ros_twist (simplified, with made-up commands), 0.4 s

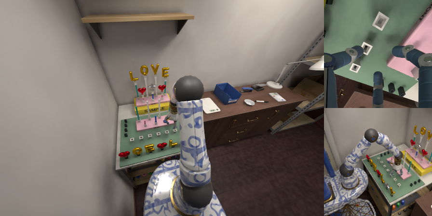R 500 -76 114, 2 0 -100, 100 -1 2, 55, tips 0 -36 147, 30 18 146, -31 18 146. Base. Head -14 45. Camera 19 131 814, 69 -17 -71, -24 -97 0

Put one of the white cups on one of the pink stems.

twist: {linear: {x: -0.056, y: -0.046, z: -0.081}, angular: {x: 0.01, y: 0.02, z: 0.00}}
gripper: {position: 0.056}
thumb: {thumb_x: 0.000, thumb_y: 0.000, thumb_z: 0.000}
index: {index_x: 0.000, index_y: 0.000, index_z: 0.000}
middle: {middle_x: 0.000, middle_y: 0.000, middle_z: 0.000}
cmd_vel: {linear: {x: 0.000, y: 0.000}, angular: {z: 0.000}}
head: {pan: 0.00, tilt: 0.00}
